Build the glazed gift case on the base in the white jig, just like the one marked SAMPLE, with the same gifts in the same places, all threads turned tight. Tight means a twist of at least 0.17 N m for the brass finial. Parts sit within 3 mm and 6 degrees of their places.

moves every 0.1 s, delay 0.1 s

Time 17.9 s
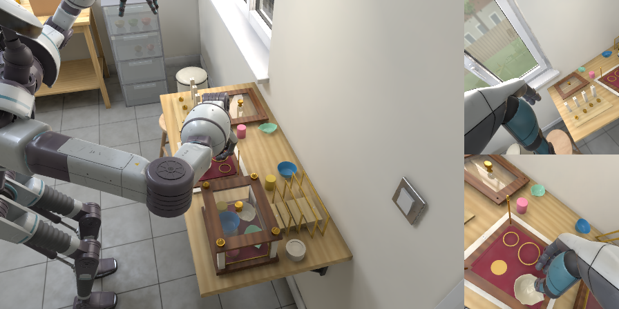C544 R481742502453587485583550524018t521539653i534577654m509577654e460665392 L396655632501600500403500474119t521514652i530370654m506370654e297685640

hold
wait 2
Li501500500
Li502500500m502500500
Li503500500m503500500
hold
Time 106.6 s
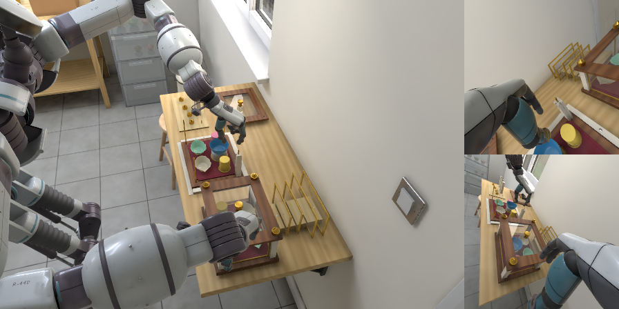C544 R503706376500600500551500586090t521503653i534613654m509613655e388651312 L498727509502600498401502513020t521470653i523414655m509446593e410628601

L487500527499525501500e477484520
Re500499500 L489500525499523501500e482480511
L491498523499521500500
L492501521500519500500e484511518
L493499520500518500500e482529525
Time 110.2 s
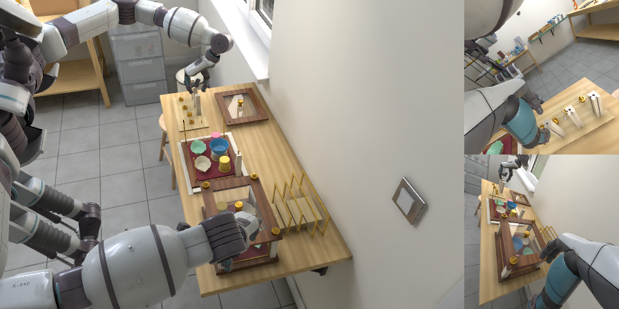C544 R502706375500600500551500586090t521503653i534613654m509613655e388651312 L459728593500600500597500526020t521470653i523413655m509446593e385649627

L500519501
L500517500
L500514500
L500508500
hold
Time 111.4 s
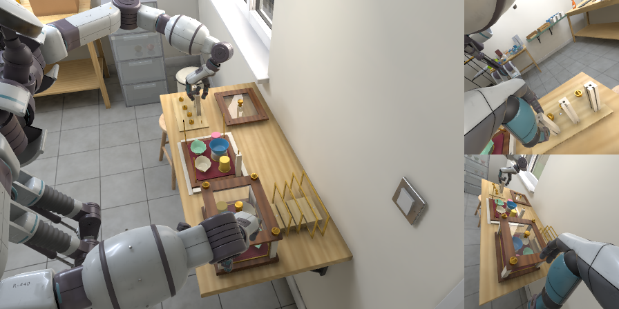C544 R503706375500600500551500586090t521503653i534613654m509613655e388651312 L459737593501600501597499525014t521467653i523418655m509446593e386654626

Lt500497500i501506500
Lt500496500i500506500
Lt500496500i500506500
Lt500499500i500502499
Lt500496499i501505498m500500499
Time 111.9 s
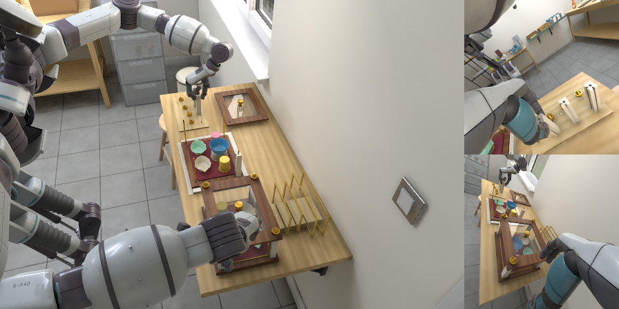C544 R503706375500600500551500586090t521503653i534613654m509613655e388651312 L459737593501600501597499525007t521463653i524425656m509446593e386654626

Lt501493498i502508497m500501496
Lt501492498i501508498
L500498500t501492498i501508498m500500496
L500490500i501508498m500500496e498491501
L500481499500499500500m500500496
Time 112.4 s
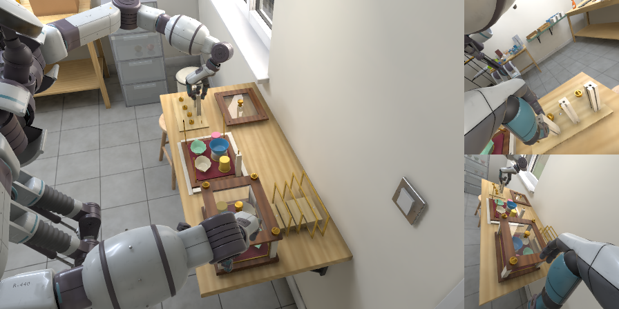C544 R503706375500600500551500586090t521503653i534613654m509613655e388651312 L459737593500600501597499525006t521462653i524427655m509446589e386654626

L500477492500497500500m500500496
L500478484500494500500
L502479471500490500500m500500496
L503480460499486501500e505491496
L503481453499483501500m500500496
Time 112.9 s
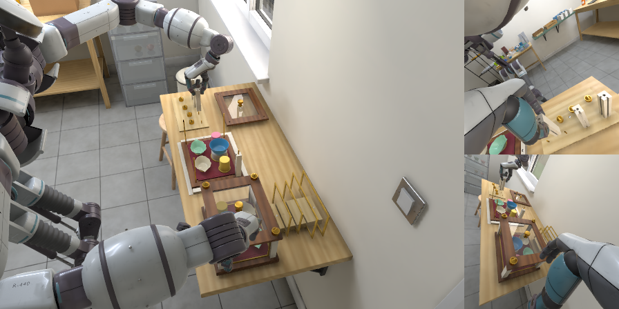C544 R502706376500600500551500586090t521503653i534613654m509613655e388651312 L460726586501600501594499534006t521462653i524427655m509446583e386649626

L503481452499481500500
L502483451499480500500m500499498e504495497
L502484451499479500500e504493497
L503484451499478500500e504494497
L502485451498478500500e501495499
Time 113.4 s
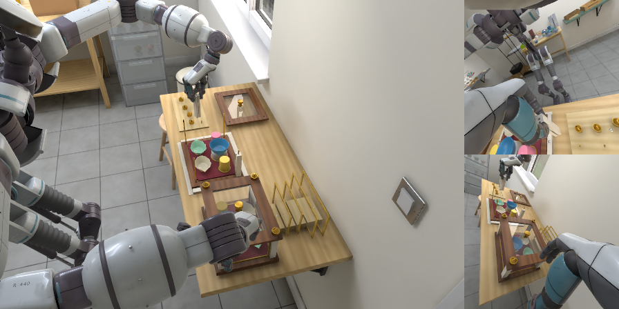C544 R503706375500600500551500586090t521503653i534613654m509613655e388651312 L461716561500600502577499564006t521462653i524427655m509445579e389645624

L503484451498477499500e501494499
L502485451498477499500e502494498
L503485450498477499500e503492497
L503485450498477499500e504491496
L502487450499477500500e505489495
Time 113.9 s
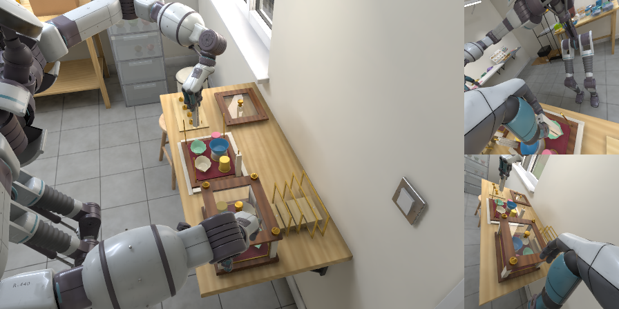C544 R503706376500600500551500586090t521503653i534613654m509613655e388651312 L462708534500600501544499590006t521462653i524427655m509445579e391641622

L503486451499478499500e506484493
L503487450498479499500e509483490
L503488450498479499500e510480488
L502489450499480499500e513478484
L503487450499481498500e515473480
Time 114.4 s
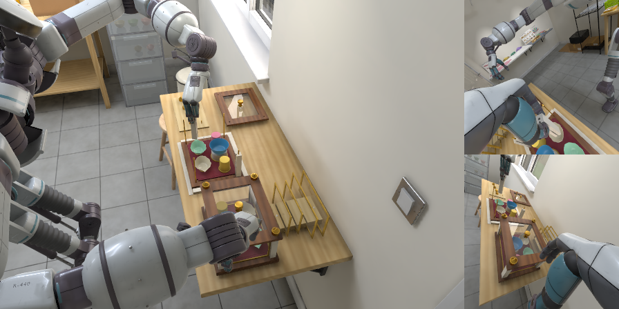C544 R502706375500600500551500586090t521503653i534613654m509613655e388652312 L463701507499600501505499600006t521462653i524427655m509445579e396632616

L502491450499483499500e516470476
L502494454499485499500e516471474
L502501466499489499500e513479478
L501509481499494499500e508490487
L501507493
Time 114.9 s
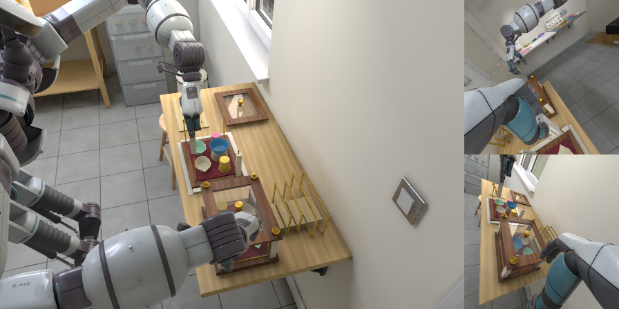C544 R502707375500600500551500586090t521503653i534613654m509613655e388651312 L464698483499600501476499597006t521462653i524427655m509445579e405617603

L500502499499499499500
hold
L500500500
hold
hold
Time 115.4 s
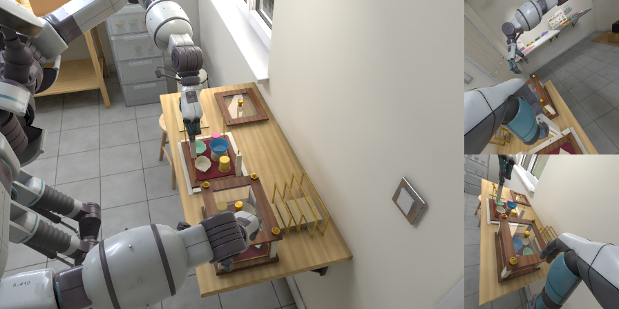C544 R502706376500600500551500586090t521503653i534613654m509613655e388651312 L464699482500600500474500597006t521462653i524427655m509445579e405616602

hold
hold
L500500499500499500500
L500500498500498500500
L499500498500497500500
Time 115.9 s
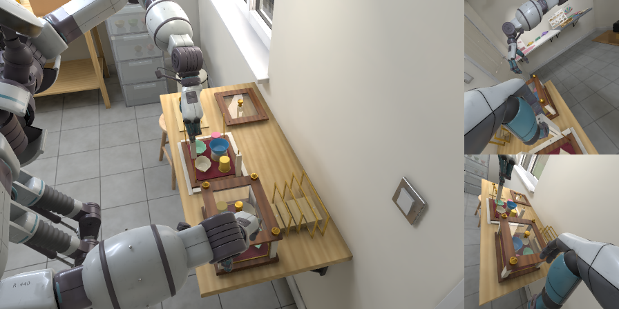C544 R503706376500600500551500586090t521503653i534613654m509613655e388651312 L464699481500600500473500596006t521462653i524427655m509445579e405616602

L499500498500497500500t502492498m500499500
L500500499500498500500
hold
hold
hold
hold
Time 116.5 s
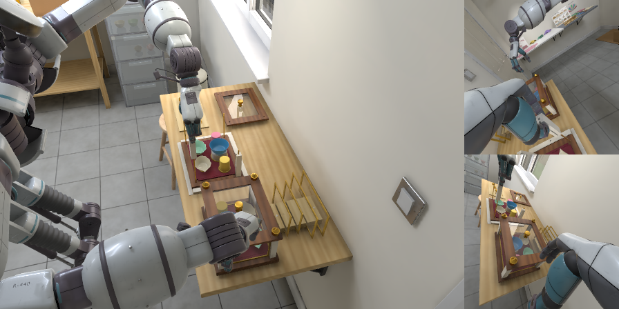C544 R503706375500600500551500586090t521503653i534613654m509613655e388651312 L464700481500600500470500595006t522462653i524426655m509444579e405614601

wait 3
L499501500500501500500
L499502500
L500504500500501500500
L500504500
L500504500
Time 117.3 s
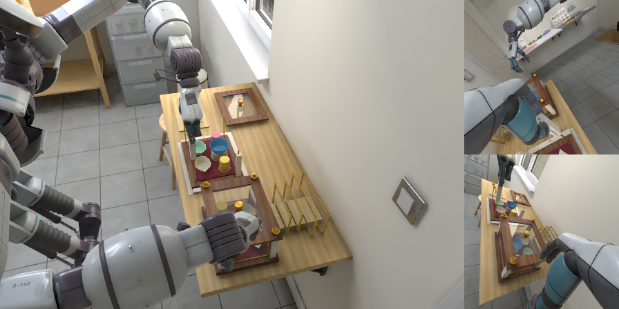C544 R503706375500600500551500586090t521503653i534613654m509613655e388651312 L464701481500600500471500596006t522462653i524426655m509444579e406615601

hold
hold
hold
L499502497502500499500
L498504495504500498500
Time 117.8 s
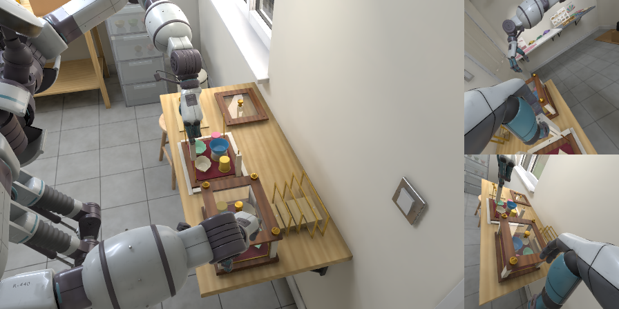C544 R503706375500600500551500586090t521503653i534613654m509613655e388651312 L464702481501600500471500596006t522462653i524426655m509444579e406616601

L498504495
L499504497
L500503502499500501500
L503501507496500502500
L504501509495500503500
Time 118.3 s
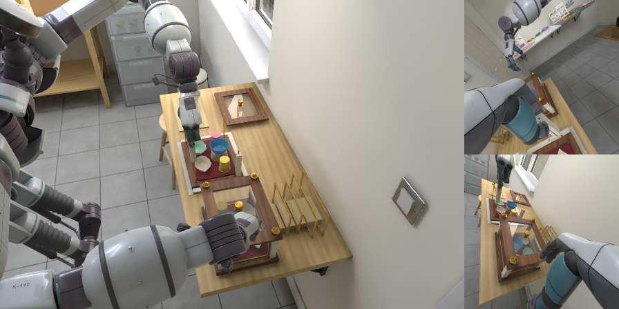C544 R503706375500600500551500586090t521503653i534613654m509613655e388651312 L464703479501600502471498596006t522462653i524426655m509444579e407614599

L504501508496500503500
L501502501499500500500e500501500
L498503496502500498500e501488494
L497501495
L498500498
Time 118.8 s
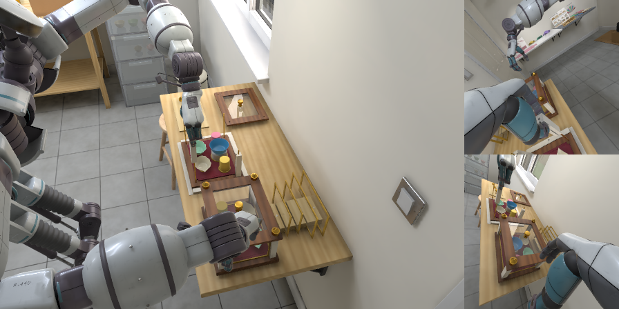C544 R503706375500600500551500586090t521503653i534613654m509613655e388651312 L464704481500600499471501596006t522462653i524426655m509444579e406618602

hold
hold
hold
hold
hold
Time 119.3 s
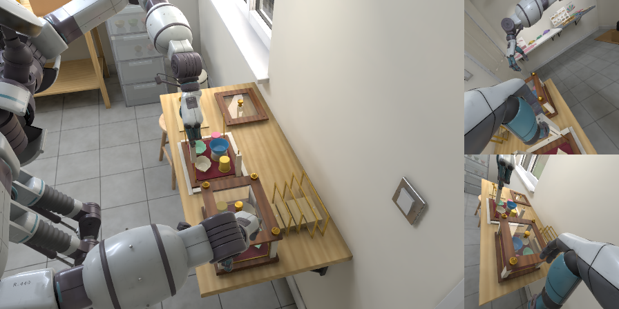C544 R503706376500600500551500586090t521503653i534613654m509613655e388651312 L464704481500600500471501596006t522462653i524426655m509444579e406617601

hold
L500510500
L500520500
L500526500
L501525499e506507496
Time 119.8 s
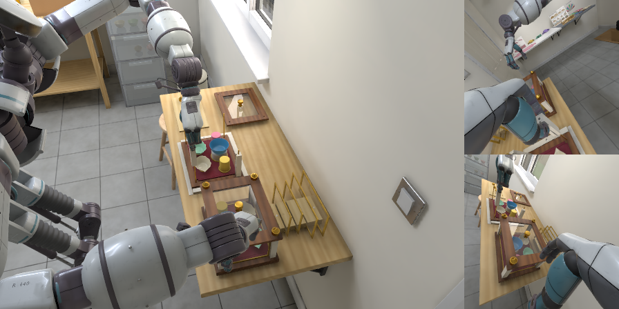C544 R502706375500600500551500586090t521503653i534613654m509613655e388651312 L464710481500600500471500596006t522462653i524426655m509444579e407619601

L500527499
L500526500
L500527500
L500526500e507509494
L500524500
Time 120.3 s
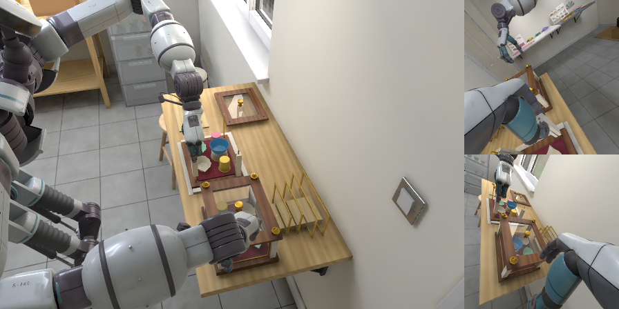C544 R503706375500600500551500586090t521503653i534613654m509613655e388651312 L464724480500600500471500596006t522462653i524426655m509444579e411625599

L500520500
L500512500
L500504500
hold
hold
